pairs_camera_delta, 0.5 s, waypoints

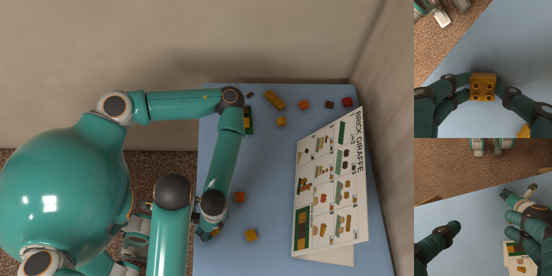R -56 219 917, 2 51 86, 22 -84 49, 55, tips 0 -37 145, 12 35 146, -12 35 146. L 20 294 1259, 1 51 86, 78 -55 31, 26, tips 0 22 145, 12 -22 146, -12 -22 146. Base. Camera 1253, -2 -51 -86

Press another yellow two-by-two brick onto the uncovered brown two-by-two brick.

R: grip=+1 thumb thumb_x=+0 thumb_y=-1 thumb_z=+0 index index_x=+0 index_y=+0 index_z=+0 middle middle_x=+0 middle_y=+0 middle_z=+0 | L: position x=+2 y=-20 z=-17 grip=-16 thumb thumb_x=+0 thumb_y=-30 thumb_z=-15 index index_x=+0 index_y=+24 index_z=-9 middle middle_x=+0 middle_y=+25 middle_z=-10 | base forward=+0 left=+0 turn_left=+0.0
